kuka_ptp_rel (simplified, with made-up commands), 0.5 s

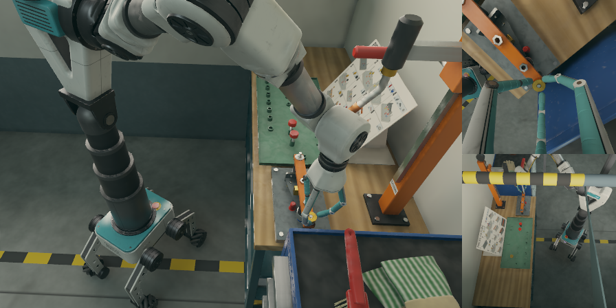R joints 39 130 -91 116 106 -40 111, 67 -705 903, 0 0 -100, -68 -74 0, 31, tips 0 -22 198, 20 3 199, -16 18 199. Torso joints 400. Base. Camera -420 -735 1583, 60 34 -72, 51 -86 2

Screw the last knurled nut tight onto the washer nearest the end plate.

PTP_REL {A1 -4.85, A2 2.70, A3 7.19, A4 13.97, A5 -8.94, A6 1.48, A7 17.53}
GRIP(44.2)
SET_thumb({thumb_x 0.0, thumb_y -3.7, thumb_z 0.5})
SET_index({index_x 2.1, index_y 6.6, index_z 0.1})
SET_middle({middle_x -4.7, middle_y -2.9, middle_z 0.1})
